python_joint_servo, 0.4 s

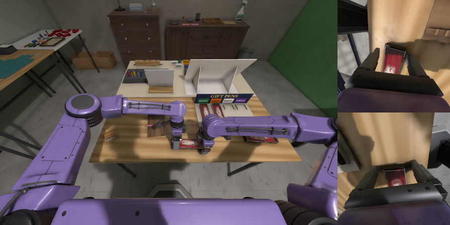R joints 107 55 55 131 -78 -79 8, 378 -181 17, 6 0 -100, -100 0 -6, 94. L joints 93 10 72 91 -42 -92 12, 384 -38 28, -31 1 -95, 95 0 -31, 75. Torso joints 662. Base. Head 0 52. Camera 126 0 612, 62 0 -78, 0 -100 0
right.servo_j([1.860, 0.960, 0.963, 2.284, -1.362, -1.383, 0.142])
right.gripper.move(0.094)
left.servo_j([1.629, 0.179, 1.256, 1.584, -0.727, -1.603, 0.211])
left.gripper.move(0.075)
torso.move(0.662)
base.move(0.000, 0.000, 0.000)
head.move(-0.001, 0.901)

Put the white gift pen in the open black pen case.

right.servo_j([1.926, 0.958, 0.987, 2.234, -1.166, -1.449, 0.080])
left.servo_j([1.768, 0.105, 1.180, 1.861, -1.235, -1.399, 0.561])
torso.move(0.665)
